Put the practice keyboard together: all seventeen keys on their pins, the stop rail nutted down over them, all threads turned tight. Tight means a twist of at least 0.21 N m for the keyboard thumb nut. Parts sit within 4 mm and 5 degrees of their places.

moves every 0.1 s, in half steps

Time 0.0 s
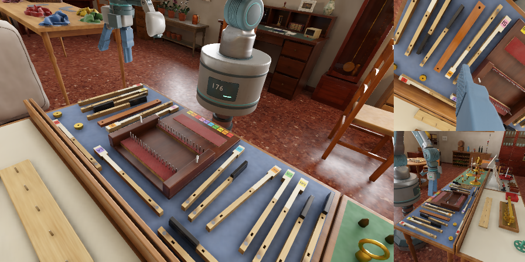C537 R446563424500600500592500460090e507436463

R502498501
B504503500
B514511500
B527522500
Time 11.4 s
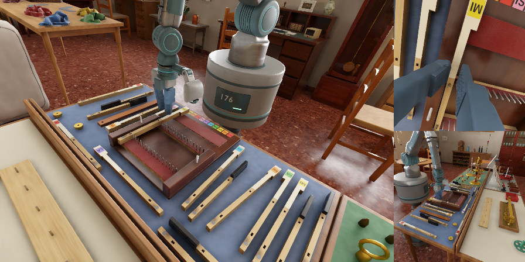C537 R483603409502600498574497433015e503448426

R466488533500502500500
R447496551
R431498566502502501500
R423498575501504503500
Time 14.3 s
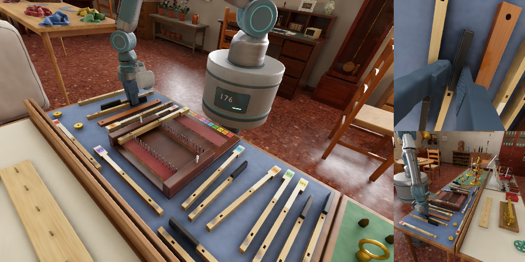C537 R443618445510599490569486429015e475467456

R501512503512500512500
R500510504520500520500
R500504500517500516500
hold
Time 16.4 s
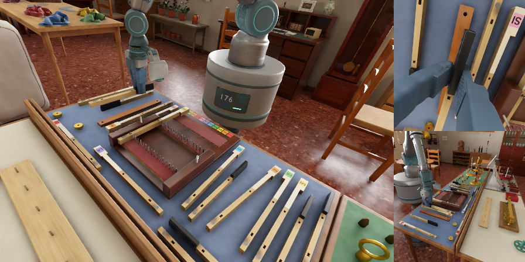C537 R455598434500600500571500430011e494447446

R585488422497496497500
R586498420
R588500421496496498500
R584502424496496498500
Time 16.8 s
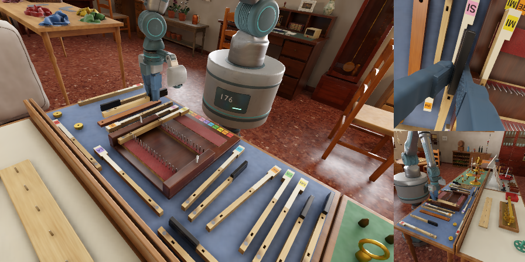C537 R472597419501600499573499431011e503444436

R579508430
R562524444
R543538462496498498500
R521536481
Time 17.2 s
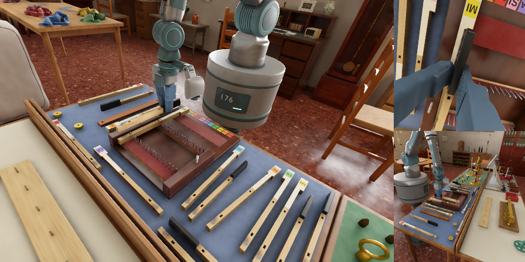C537 R484601407502600498574498433011e506446426

R510524493
R504510500500500500500
hold
hold
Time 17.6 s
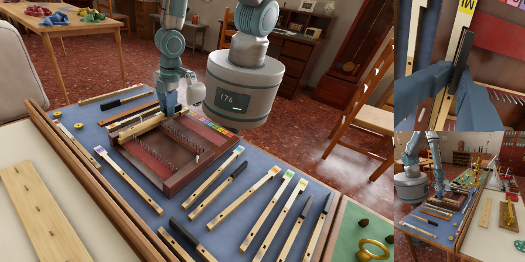C537 R485605406502600498574497433011e504448423

hold
R500502500
R500508500
R502512501
R502512501
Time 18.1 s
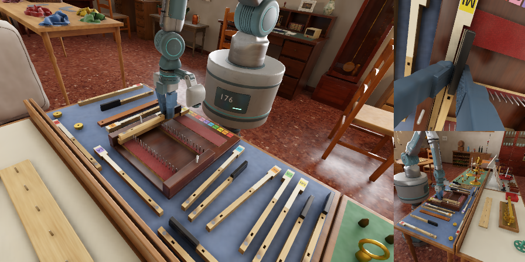C537 R485606406502600498574497433011e503450422

R502512501
R502514501
R502514501
R502512501
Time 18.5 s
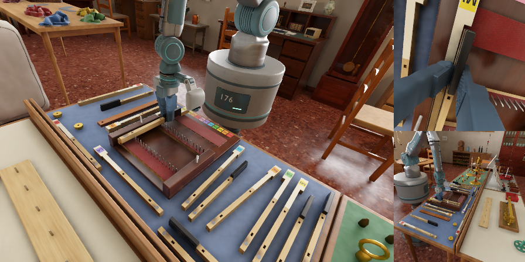C537 R485609406502600498574497433011e501452421

R502506501
hold
hold
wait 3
R504500502
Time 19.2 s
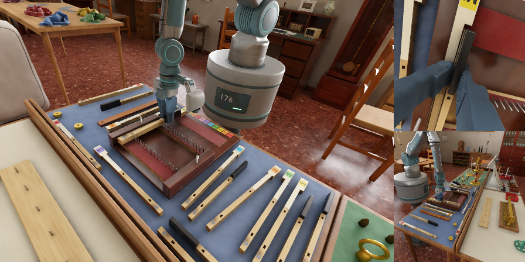C537 R485611406502600498574497433011e500453420

hold
hold
hold
R502498501500500500510
R502498501500500500507
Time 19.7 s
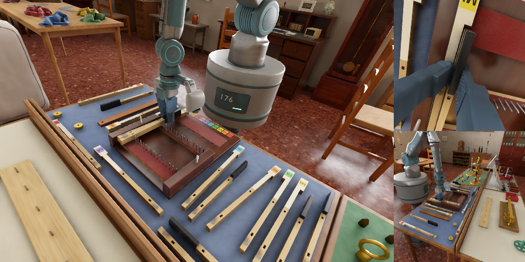C537 R485611406502600498574497433011e500453420

hold
hold
hold
hold
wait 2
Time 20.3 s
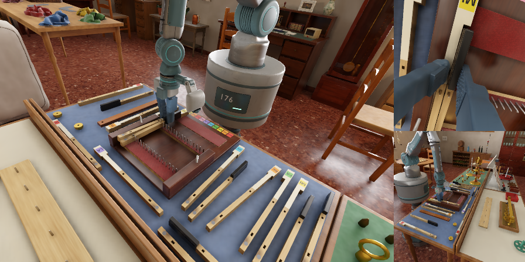C537 R485611406502600498574497433017e501453420

R503492499
R504480500
R504464500
R505454498
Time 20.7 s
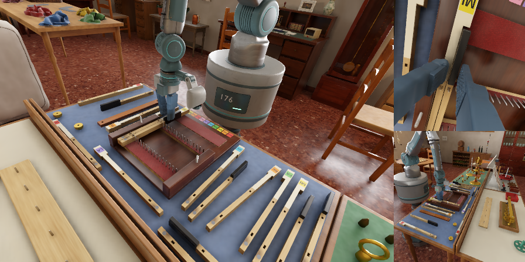C537 R486606406502600498574497433018e503450422

R509464489
R519480476500502500500
R534494452
R548496431499504502500
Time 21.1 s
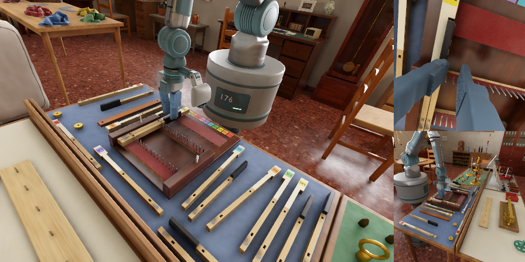C537 R490603399502600498573497432018e508447421

R559498417499504502500
R561498411500504500500
R562498409500504500500
R563498408500504500500
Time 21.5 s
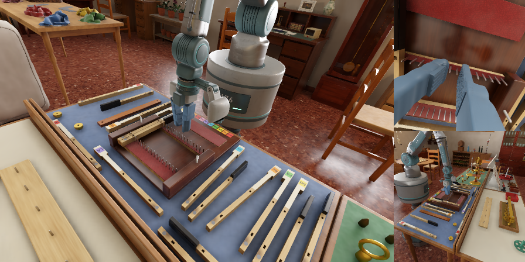C537 R502603382501600499571499430018e518448410

R565496408498504499500
R563496408498504499500
R562498409498504499500
R563498408500504500500
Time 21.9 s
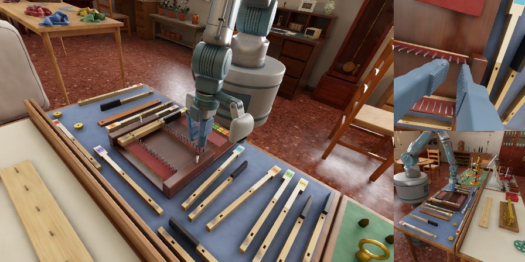C537 R514603363500600499569499428018e529450400

R565498408500504500500
R565496408498504499500
R562498409498504499500
R560498409498504499500
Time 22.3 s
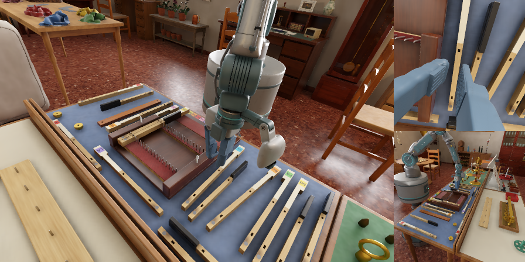C537 R526603347500600500567500426018e539455392

R562506409500504500500
R560514413498504499500
R551530424498504499500
R540540439
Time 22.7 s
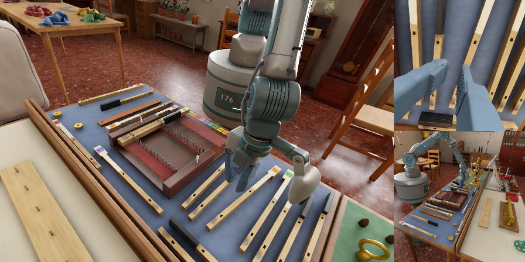C537 R538607328499600500565501424018e547463384

R525536463
R513520482498500499500
R502506495
R500500500
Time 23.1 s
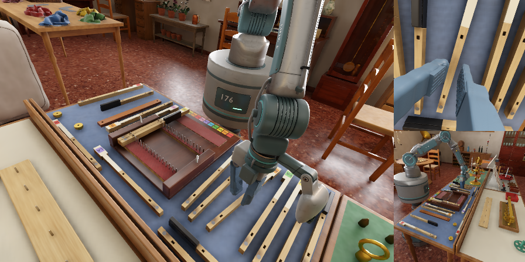C537 R541611324500600500565500424018e549469379

hold
hold
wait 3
R497496503
hold
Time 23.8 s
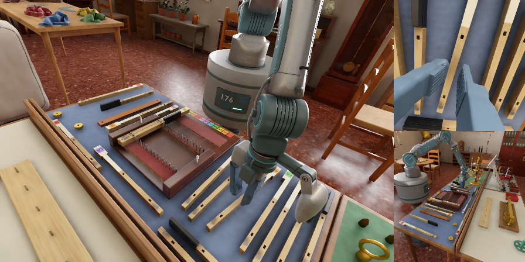C537 R541611324500600500565500424018e548469379

hold
hold
R499506506
R499516508
R499526508
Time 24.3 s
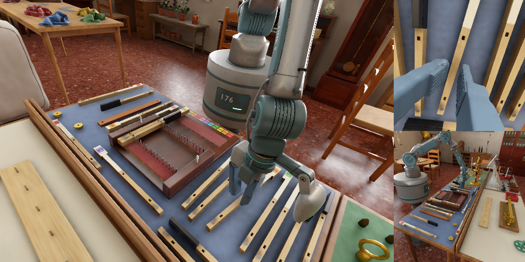C537 R541613325500600500565500424018e548470379

R498528504
R498526504
R498522505
R498516505
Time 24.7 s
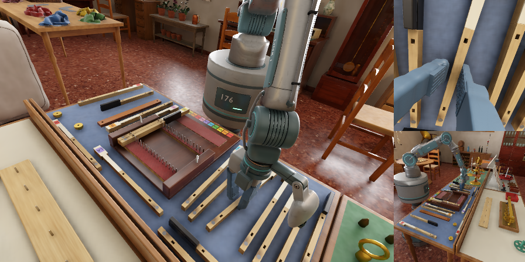C537 R540619325500600500565500424018e548474377

R497508503
R499502502
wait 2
R499500502500500500482
hold
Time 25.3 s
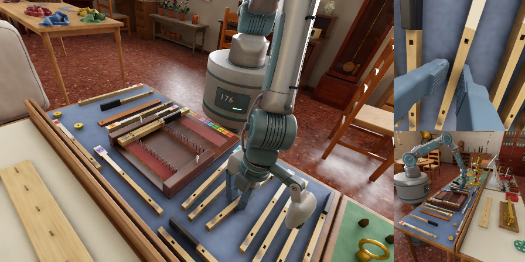C537 R540620325500600500565500424018e547474376

hold
hold
hold
hold
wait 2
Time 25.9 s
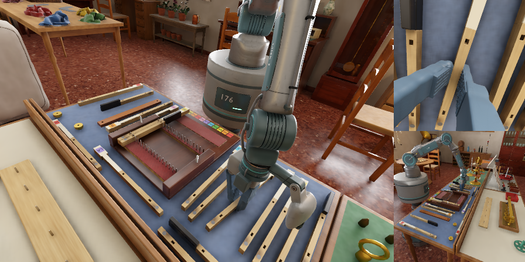C537 R540620325500600500565500424012e547475376

R499490502
R498478504
R491450511
R480424522
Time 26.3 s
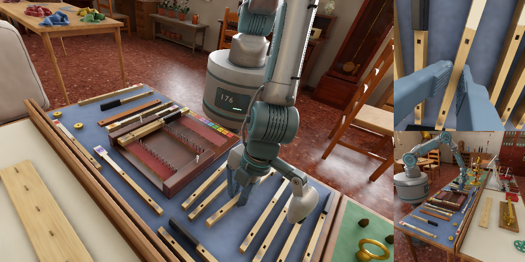C537 R539614326500600500565500424012e547471378

R461410538500498500500
R446414553
R431430566501496498500
R421448574501496498500
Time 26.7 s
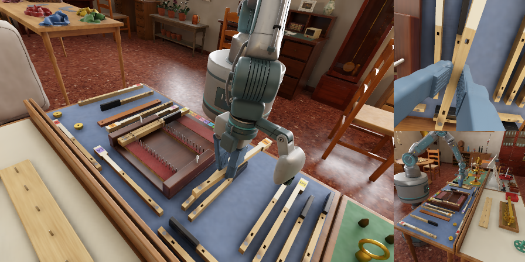C537 R528599337501600499566499425012e542457389

R416472581500496500500
R413488582500496500500
R414498585500494500500
R413500584
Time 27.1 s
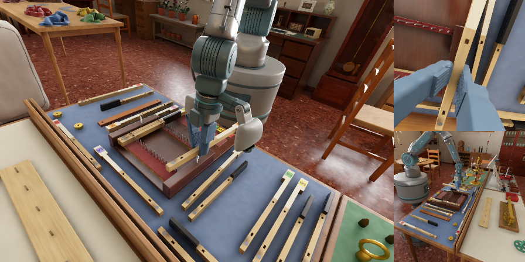C537 R511597353502600498569498428012e532451398

R414498585502496501500
R413498582502494501500
R415498583500494500500
R415500583500496500500
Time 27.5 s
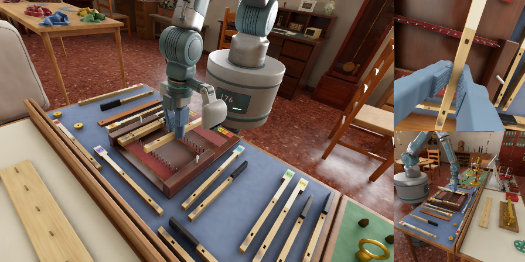C537 R496597367502600498571497430012e520449407

R413500582499496502500
R416506581501496503500
R426524572502496501500
R438538560502496501500
